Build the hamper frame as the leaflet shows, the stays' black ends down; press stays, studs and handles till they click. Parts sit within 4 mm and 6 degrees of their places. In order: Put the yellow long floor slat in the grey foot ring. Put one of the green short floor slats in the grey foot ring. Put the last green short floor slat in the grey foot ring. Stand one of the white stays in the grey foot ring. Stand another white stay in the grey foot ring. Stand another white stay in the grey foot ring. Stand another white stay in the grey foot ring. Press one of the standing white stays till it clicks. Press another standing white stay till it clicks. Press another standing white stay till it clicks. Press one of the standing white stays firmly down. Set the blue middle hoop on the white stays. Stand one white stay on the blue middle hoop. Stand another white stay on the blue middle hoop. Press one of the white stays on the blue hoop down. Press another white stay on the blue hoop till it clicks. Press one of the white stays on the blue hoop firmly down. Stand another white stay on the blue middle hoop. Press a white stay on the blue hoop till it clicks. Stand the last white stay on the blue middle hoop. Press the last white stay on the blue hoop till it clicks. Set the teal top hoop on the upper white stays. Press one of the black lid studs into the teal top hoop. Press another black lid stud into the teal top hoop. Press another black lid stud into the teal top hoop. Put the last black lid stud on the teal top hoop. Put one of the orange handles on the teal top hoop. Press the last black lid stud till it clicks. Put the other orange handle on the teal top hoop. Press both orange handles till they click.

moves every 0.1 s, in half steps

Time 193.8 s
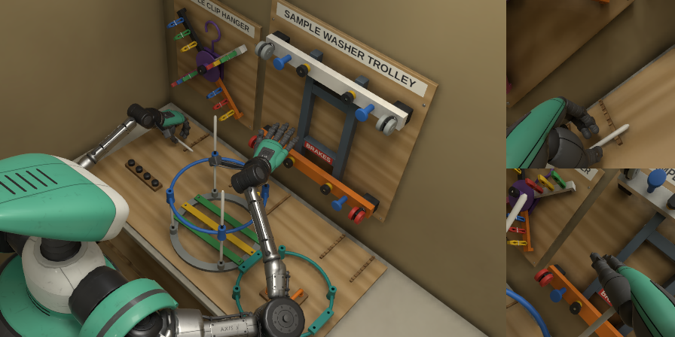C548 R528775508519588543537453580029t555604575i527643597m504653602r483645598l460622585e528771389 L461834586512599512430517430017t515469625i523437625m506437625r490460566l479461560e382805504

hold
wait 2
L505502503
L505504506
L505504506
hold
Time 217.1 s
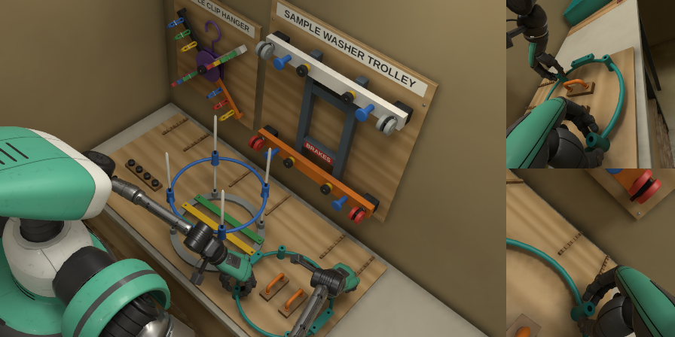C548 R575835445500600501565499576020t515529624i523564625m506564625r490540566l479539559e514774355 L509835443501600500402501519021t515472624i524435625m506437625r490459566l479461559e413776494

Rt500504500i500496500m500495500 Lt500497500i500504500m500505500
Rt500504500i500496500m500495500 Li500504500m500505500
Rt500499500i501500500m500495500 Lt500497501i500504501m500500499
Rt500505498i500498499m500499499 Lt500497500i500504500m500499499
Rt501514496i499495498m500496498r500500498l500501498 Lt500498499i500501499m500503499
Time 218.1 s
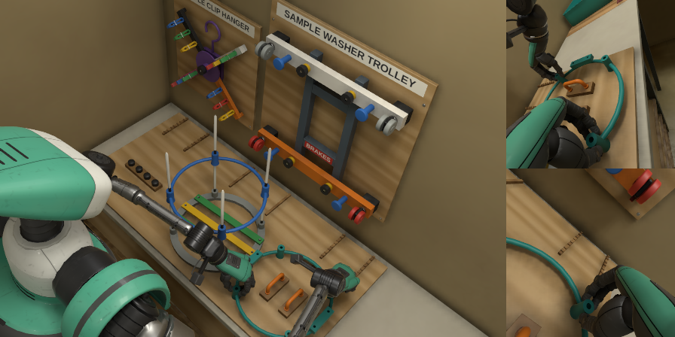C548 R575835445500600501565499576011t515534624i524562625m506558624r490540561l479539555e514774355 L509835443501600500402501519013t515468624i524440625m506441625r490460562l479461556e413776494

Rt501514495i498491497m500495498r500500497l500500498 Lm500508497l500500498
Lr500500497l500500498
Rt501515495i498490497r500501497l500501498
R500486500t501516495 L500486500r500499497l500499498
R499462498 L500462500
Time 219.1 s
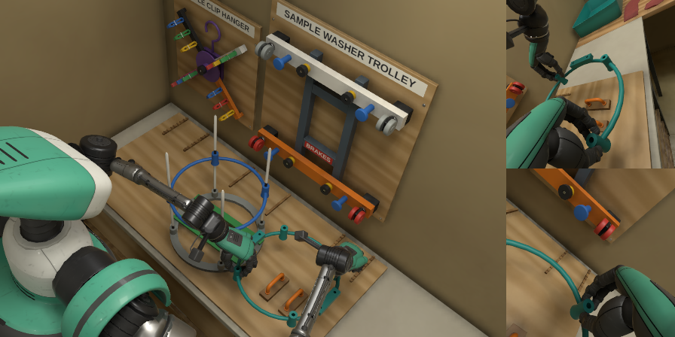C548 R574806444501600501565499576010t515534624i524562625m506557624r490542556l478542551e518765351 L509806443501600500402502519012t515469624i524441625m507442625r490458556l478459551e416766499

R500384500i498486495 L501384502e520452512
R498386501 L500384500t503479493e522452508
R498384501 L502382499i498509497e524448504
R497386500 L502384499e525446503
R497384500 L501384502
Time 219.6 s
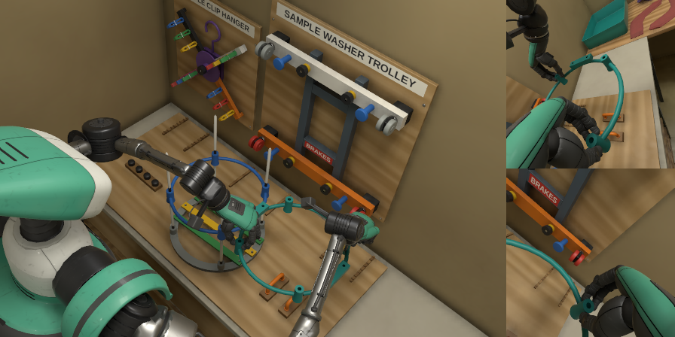C548 R574775444501600501565499576010t515534624i525562625m506557624r490543556l478542551e523756354 L509775443501600500402501519012t515469624i524441625m505443625r490457556l478459551e422752502

R496386501 L500384503
R495384504 L501382504
R487390513 L491388515
R472396529501498502500 L477394529
R455412550 L460410546500498500500
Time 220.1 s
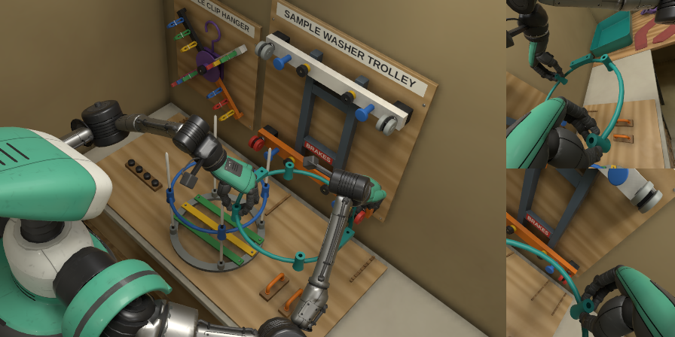C548 R571746449500600502564499576010t515535624i525562625m506557624r490543556l478542551e527747365 L506746447501600500402501519012t515469624i524441625m505443625r490457556l478459551e425738502

R439434571500496500500 L444434564500496500500
R430460586 L434460577500496500500
R425482592500496500500e496484569 L429482584500496500500e426506548
R420494593500496500500 L427494585500496500500e415512547
R420500593500496500500 L426498584500496500500
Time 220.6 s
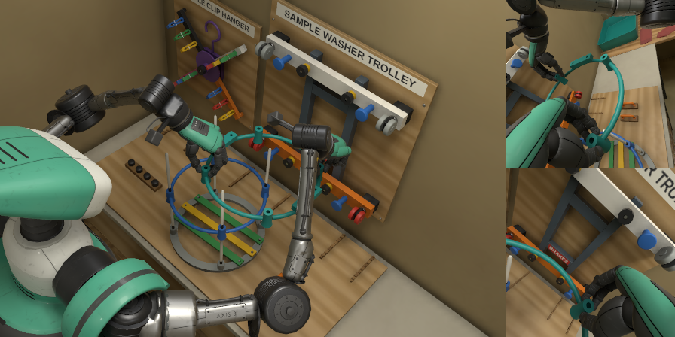C548 R552738471500600501562499578010t515535624i525562625m506557624r490543556l478542551e527742384 L487738468502600500401502515012t515469624i524441625m505443625r490457556l478459551e408737514

R420502593500496500500 L426500584501496502500
R422502592502496499500 L426502584501496502500
R422502592502496499500 L426502584
R424504590 L427502582500496500500
R437512575500496500500 L439510568
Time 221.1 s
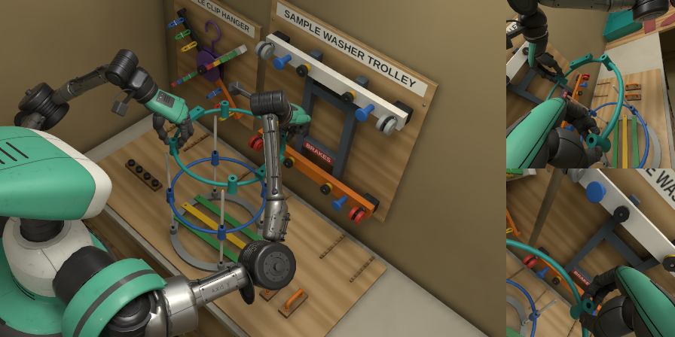C548 R531739495500600501560499580010t515535624i525562625m506557624r490543556l478542551e520739404 L467739490502600500401502512012t515469624i524441625m505443625r490457556l478459551e383742520

R455526550 L462524545
R477528526503498500500i496485495m500494498 L483526524500498503500
L496514508
R500506503
hold
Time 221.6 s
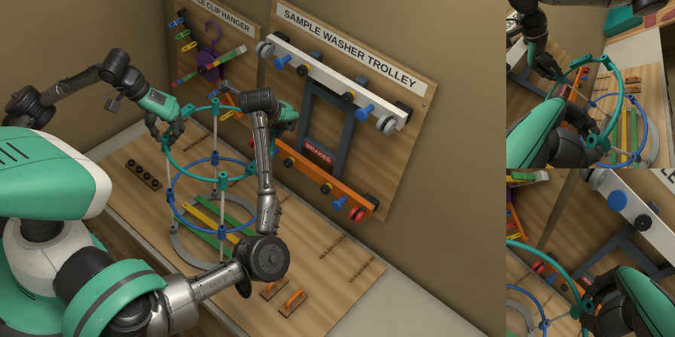C548 R527742500500600502559498581010t515534624i524562626m506557625r490543556l478542551e517740408 L463743494501600500401501511012t515469624i524441625m505443625r490457556l478459551e374745520

hold
R498510501501500502500 L501508502503500500500
R498520501504500502500 L501516502506500501500
R500522500 L503518500
R500518500 L502518499
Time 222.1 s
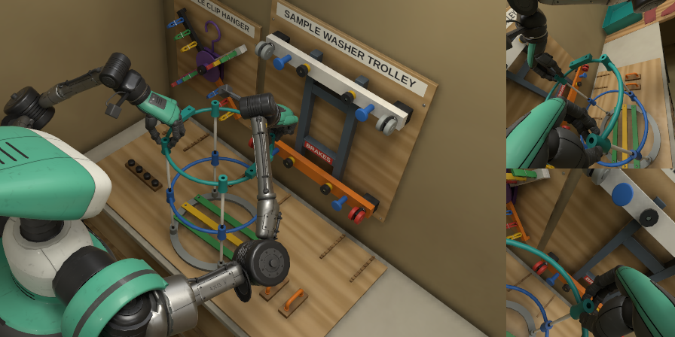C548 R527746501500600503559497581010t515535624i524562626m506557625r490543556l478542551e518743407 L463746495500600502401500512012t515469624i524441625m505443625r490457556l478459551e374746520

R500518500 L502518499500498500500
R498516501 L501516502
R497510500
hold
hold
hold
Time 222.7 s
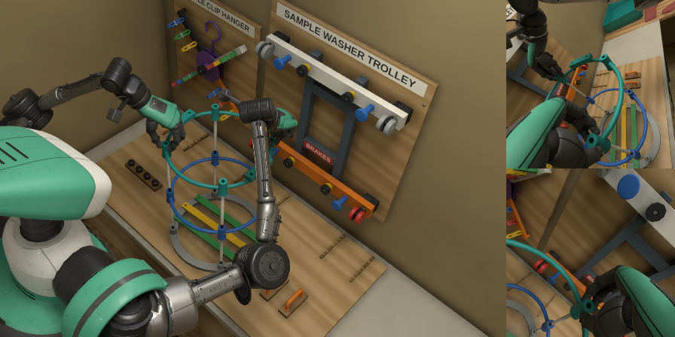C548 R527749501500600504559497581010t515535624i524562626m506557625r490543556l478542551e518745407 L463748495500600503401500511012t515469624i524441625m505443625r490457556l478459551e372747519

R499510498501500502500e505502491 L502508499
R499518498 L500518497
R499514498 L500514497
hold
hold
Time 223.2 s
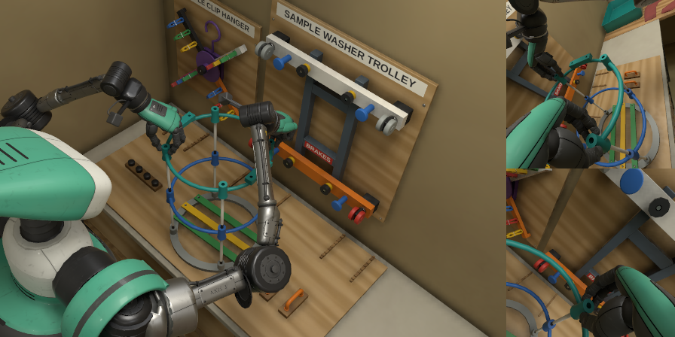C548 R527751500499600504559497581010t515534624i524562626m506557625r490543556l478542551e519746405 L463751494500600503401500511012t515469624i524441625m505443625r490457556l478459551e371748519

hold
Rt500509497i499492497m500497499 L503502500t501489497i499504499m500504498
Rt500501500i500500501m500499500 Lt499500500i500501500m500501500
Rt500499500i500501500m500501500 Lt500501500i500499500m500499500
Rt500498500i500501500m500502500 Lt500501500i500498500m500498500
Rt500498500i499502499m500502500 Lt500501500i500497500m500497500
Rt500497500i499502500m500503500 Lt500501500i500497500m500497500
Rt500491500i499508499m500512500r500498503l500499503 Lt501507499i500491500m500489500r500502504l500500502
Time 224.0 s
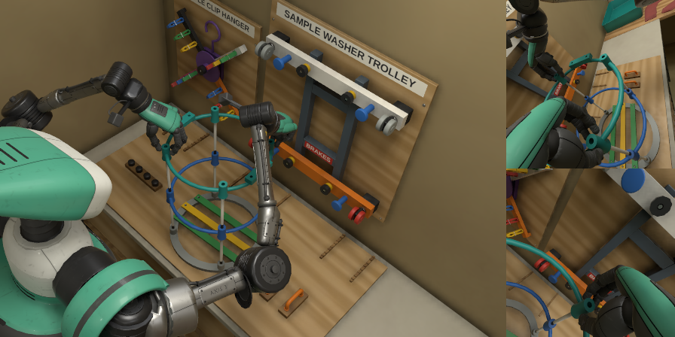C548 R527751500499600504559497581018t515531624i523566626m506561625r490543556l478542551e519746405 L463751494500600502401500511020t515473625i524438625m505439625r490457556l478459551e372748519

Rt500489500i500508500m501515500r500497504 Lt501509499i500491500m500489500l500501503
Rt500492500i501505499m501511500r500498506l501498506 Lt500506500m501491501r500502507l501502506
Rt500497500i501501500m501503500 Lt500501500i500496500r500500504l500501504
Rl500500503 Lr500500504
Rr500500502l500500502 Lm500499500l500500502
Rr500500502 Lr500500502
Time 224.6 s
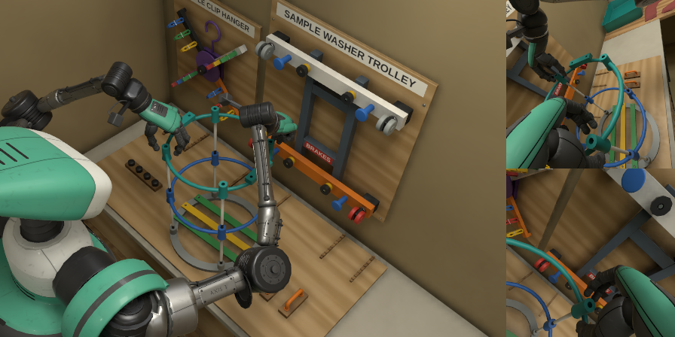C548 R527751500499600504559497581036t515522624i524572625m507572625r490540563l478539558e519746405 L463751494500600502401500511036t515479624i524428625m506428626r490459564l478460557e371748519

Rr500500502 L500498500r500500502
R500492500r500500502l501500501 L500490500l501500501
R500484500 L499474498r500501501
R499478498 L492460506l500500501
R499474498 L482454522496500498500
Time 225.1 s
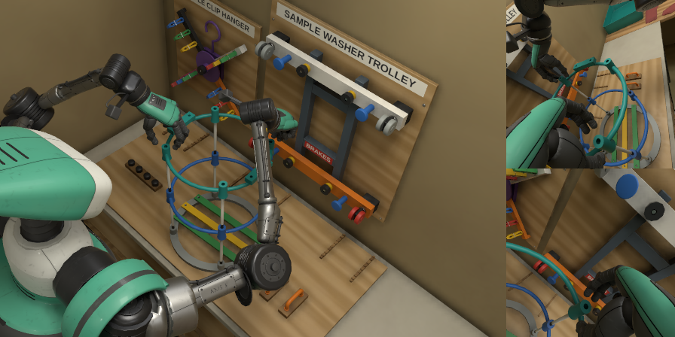C548 R527749500499600504559497581036t515522624i524572625m507572625r490540566l479539559e519744406 L463746495500600502401500511036t515479624i524428625m506428626r490460566l479460559e373746520

R501470492503498500500 L467462549489494493500
R502468480507496502500 L453476583481488489500e421494491
R506468462512492506500 L452504604480480490500
R510472444517486509500 L467536607479474493500
R516484429523482513500 L486568595483468495500
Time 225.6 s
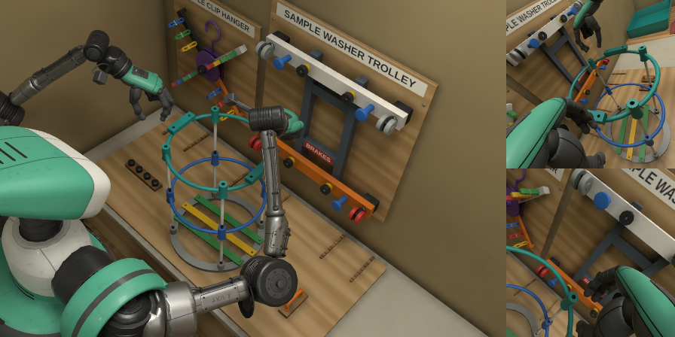C548 R529740491494599515553490584036t515522624i524572625m507572625r490540566l479539559e522746398 L453746520510599486401509493036t515479624i524428625m506428626r490460566l478460559e356746517

R518498422525480516500 L499590582489466499500
R517512421527480515500 L505602568494464502500
R512524425528480513500 L506610553498462504500
R507536431529482511500 L503618543502464506500
R502546438527482509500 L500622533505464506500
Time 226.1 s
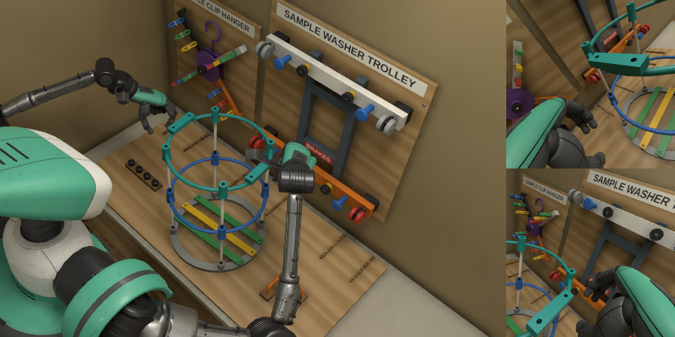C548 R532745472479590538539472588036t515522624i524572625m507572625r490540566l479539559e523761371 L453776536512598485408505460036t515479624i524428625m506428626r490460566l478460559e346750512

R498552446525484506500 L497624522508464507500
R494558454522486503500 L492624516511464507500
R489562457520488500500 L489624511512466506500
R484564460518488496500 L484624505512468506500
R479560460515488493500 L477622500512470506500
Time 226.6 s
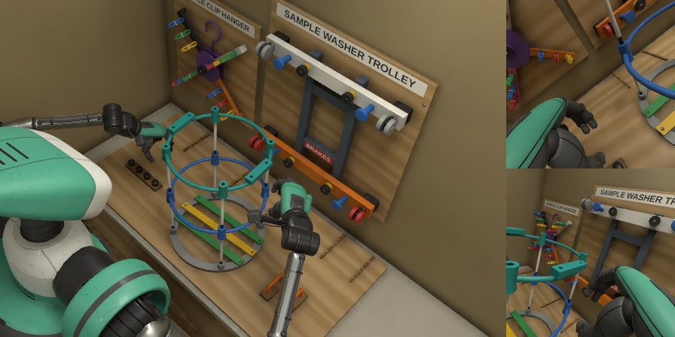C548 R529761460475582552528455585036t515522624i524572625m507572625r490540566l479539559e511775348 L449810540509600497425505434036t515479624i524428625m506428626r490460566l478460559e343756508

R475550461514490492500 L471620495514470505500
R476538466511492494500 L474606493514476505500
R481526472508492497500 L483580495510486503500
R489514483504494499500 L493550498
R495506494503498500500 L499522498
